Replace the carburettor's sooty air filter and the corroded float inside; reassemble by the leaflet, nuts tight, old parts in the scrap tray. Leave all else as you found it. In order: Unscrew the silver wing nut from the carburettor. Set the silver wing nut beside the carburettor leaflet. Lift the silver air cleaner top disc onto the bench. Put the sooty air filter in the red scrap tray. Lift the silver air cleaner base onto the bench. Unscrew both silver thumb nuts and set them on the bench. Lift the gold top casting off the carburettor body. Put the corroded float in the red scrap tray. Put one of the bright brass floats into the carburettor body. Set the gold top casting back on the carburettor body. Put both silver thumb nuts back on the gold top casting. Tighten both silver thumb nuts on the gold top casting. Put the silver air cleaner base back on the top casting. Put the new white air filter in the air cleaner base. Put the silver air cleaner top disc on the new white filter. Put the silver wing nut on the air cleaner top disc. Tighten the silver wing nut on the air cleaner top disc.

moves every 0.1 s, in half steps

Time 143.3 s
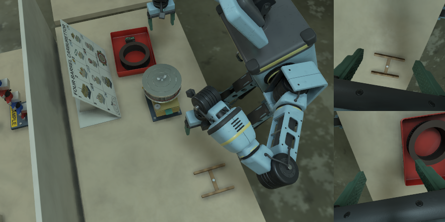C562 R489753496502600500405502469090e508720567 L528753366501600500596499530090e582723317

hold
hold
hold
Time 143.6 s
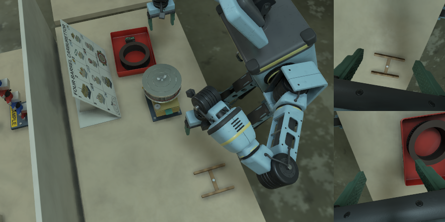C562 R489753496502600500405502469090e508720567 L528753366501600500596499529090e582723317

done
